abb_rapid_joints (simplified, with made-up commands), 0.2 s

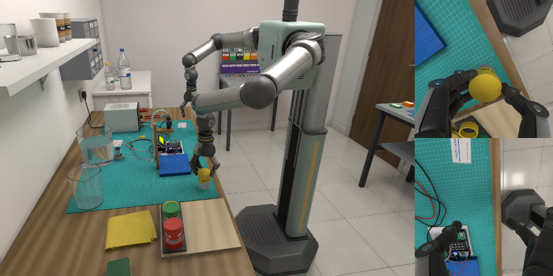R joints 77 62 -97 110 -74 -12 -43, 440 -335 137, 0 0 -100, -100 1 0, 80, tips 0 -50 145, 23 102 129, 0 48 146, -23 102 130. L joints 72 44 -101 104 -69 -19 114, 453 211 78, 2 -1 -100, -83 56 -2, 51, tips 0 37 144, 23 -20 144, 0 -31 146, -23 -24 145. Torso joints 812. Base. Camera 613 1211 710, -16 -89 -42, -99 17 1
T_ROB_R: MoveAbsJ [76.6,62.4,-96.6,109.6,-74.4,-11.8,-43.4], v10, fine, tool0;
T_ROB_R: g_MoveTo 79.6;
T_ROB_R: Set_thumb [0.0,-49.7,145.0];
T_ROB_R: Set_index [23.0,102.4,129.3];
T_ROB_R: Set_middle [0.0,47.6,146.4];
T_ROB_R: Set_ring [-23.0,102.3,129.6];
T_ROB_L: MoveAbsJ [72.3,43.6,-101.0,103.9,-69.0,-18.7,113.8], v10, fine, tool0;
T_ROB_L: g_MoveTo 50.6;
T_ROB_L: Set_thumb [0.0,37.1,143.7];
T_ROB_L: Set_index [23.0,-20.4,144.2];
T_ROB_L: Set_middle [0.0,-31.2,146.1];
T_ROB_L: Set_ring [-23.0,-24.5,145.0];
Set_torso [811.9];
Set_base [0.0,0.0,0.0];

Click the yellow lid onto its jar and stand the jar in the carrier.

T_ROB_R: MoveAbsJ [76.8,62.6,-96.6,109.9,-74.6,-11.7,-43.2], v10, fine, tool0;
T_ROB_R: g_MoveTo 79.9;
T_ROB_R: Set_thumb [0.0,-49.8,145.1];
T_ROB_R: Set_middle [0.0,48.0,146.4];
T_ROB_R: Set_ring [-23.0,102.3,129.8];
T_ROB_L: MoveAbsJ [72.5,43.9,-100.7,104.8,-69.8,-18.4,114.4], v20, fine, tool0;
T_ROB_L: g_MoveTo 35.6;
T_ROB_L: Set_thumb [0.0,-4.2,127.5];
T_ROB_L: Set_index [23.0,-5.7,139.9];
T_ROB_L: Set_middle [0.0,-5.6,139.4];
T_ROB_L: Set_ring [-23.0,-5.4,139.8];
Set_torso [810.9];
